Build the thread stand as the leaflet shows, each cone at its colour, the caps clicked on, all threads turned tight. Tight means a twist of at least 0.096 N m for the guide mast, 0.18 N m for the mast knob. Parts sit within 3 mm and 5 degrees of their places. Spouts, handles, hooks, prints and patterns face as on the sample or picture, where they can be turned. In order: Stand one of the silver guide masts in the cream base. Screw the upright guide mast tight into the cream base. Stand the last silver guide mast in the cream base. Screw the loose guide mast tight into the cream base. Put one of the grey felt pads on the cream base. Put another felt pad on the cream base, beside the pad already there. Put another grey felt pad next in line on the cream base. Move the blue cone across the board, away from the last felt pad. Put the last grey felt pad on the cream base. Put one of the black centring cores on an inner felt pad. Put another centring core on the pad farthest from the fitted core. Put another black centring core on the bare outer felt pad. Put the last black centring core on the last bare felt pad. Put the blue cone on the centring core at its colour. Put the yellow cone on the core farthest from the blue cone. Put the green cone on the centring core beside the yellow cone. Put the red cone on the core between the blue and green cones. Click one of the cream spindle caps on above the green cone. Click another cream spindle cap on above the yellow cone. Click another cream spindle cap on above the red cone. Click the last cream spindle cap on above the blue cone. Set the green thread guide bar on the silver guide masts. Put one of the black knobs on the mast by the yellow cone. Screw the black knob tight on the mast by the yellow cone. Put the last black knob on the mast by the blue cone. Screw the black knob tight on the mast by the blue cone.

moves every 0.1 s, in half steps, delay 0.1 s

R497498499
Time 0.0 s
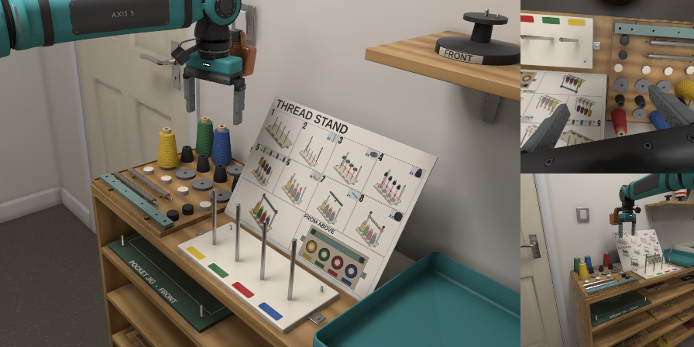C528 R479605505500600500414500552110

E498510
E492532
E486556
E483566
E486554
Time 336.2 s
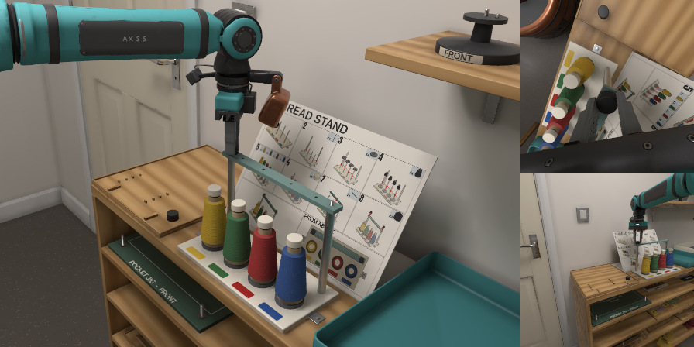C528 R490617489500600500524500597026

R498498501502628499500
R498498501502628499500
R497498500501628499500
R497498501501628498500
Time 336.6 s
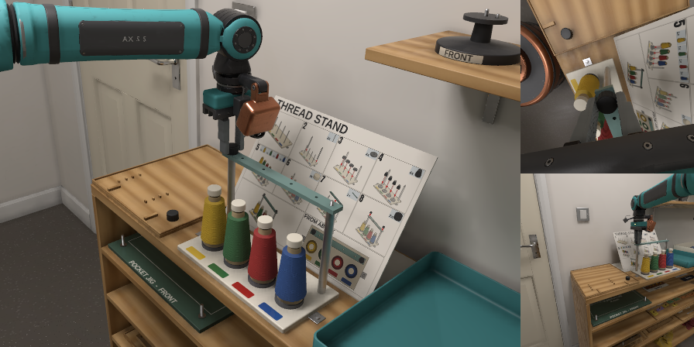C528 R490617489500600500585500552026

R497498501500628500500
R498498502500628500500
R498498500500628500500
R498498498500622500500
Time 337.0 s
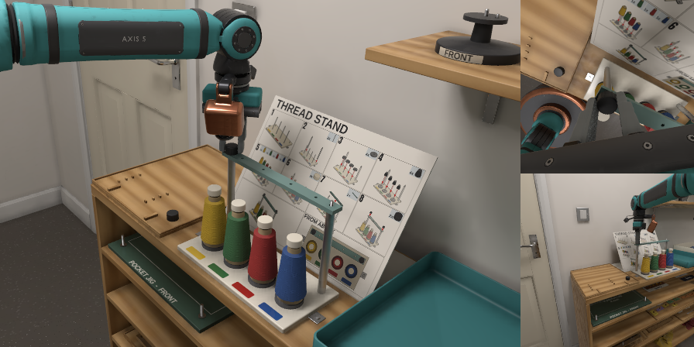C528 R489617490500600500598500478026

R497498499502588499500
hold
hold
R497496500500504500500
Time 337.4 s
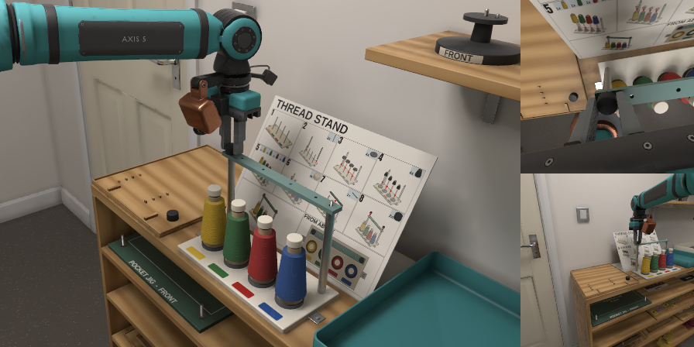C528 R490617490500600500571500429026

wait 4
R496496499
hold
R494496500
hold
hold
R496496499500502500514
hold
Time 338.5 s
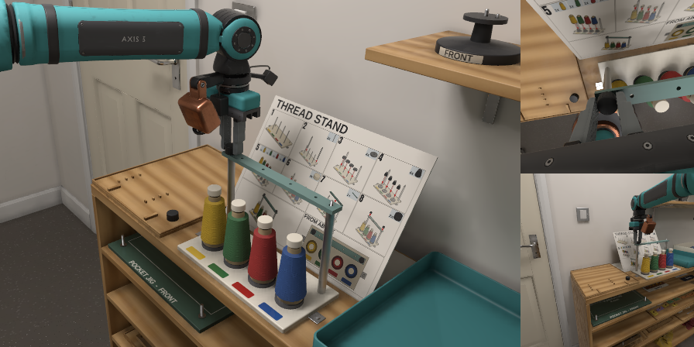C528 R490617490500600500570500429026

hold
hold
R497492500
R497484500500496500500
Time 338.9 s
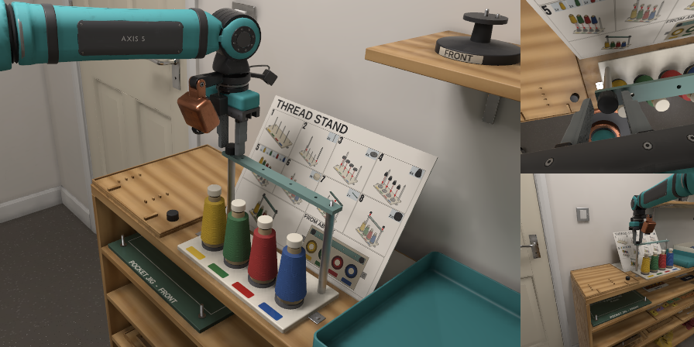C528 R489617490500600500570500428040

R496472501499484501500
R493462502497466503500
R486460503493442504497
R480466504491416505500
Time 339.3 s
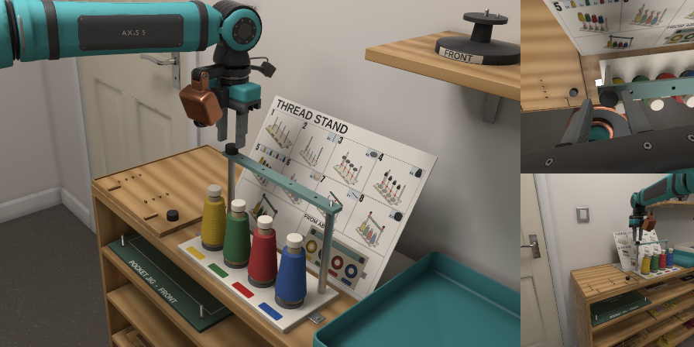C528 R489612490499600499578500437040

R473476507488398504500
R468486508488390502500
R463492510485386501500
R461500510486386498500
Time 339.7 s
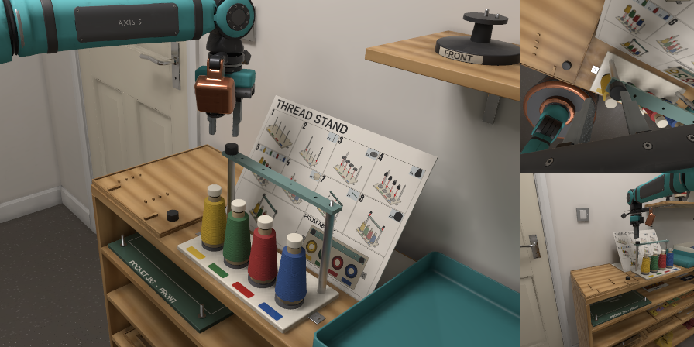C528 R485608491500600492600500493037

R460510511486384496500
R459520510487384493500
R457530511488384491500
R458540512490384489500
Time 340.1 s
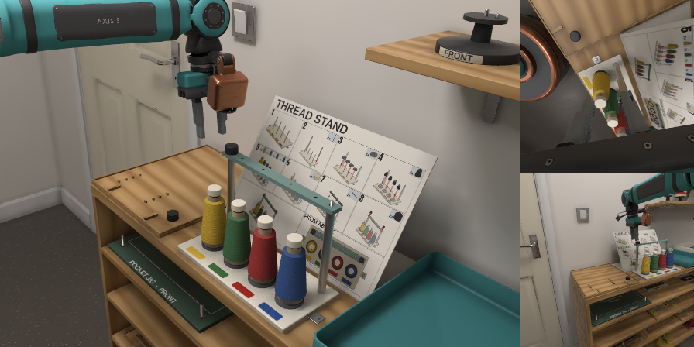C528 R478611493510599486581500559037

R457546513492384488500
R456550512494384487500
R457554512497386486500
R458562512501386485500
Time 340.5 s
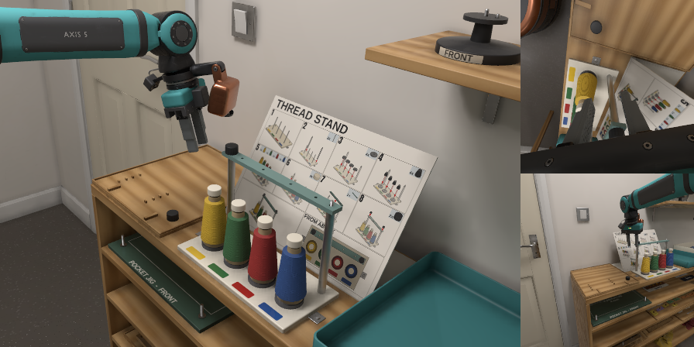C528 R471619496525597494523500597037

R459568512504386485500
R462576511504390486500
R465578511506394489500
R466580510508400490500
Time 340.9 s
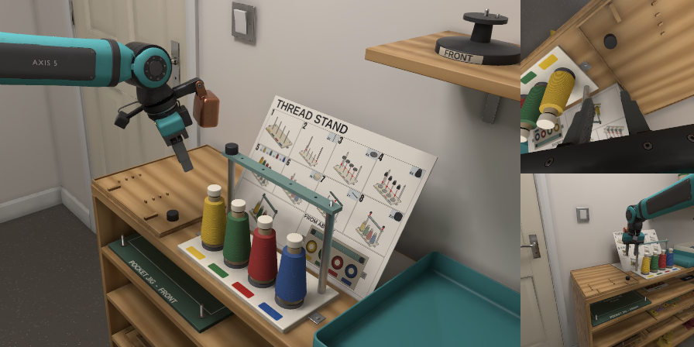C528 R464632498530594514456501590037

R470578508510404492500
R471578507511408493500
R471578507510410493500
R476566507509424496500
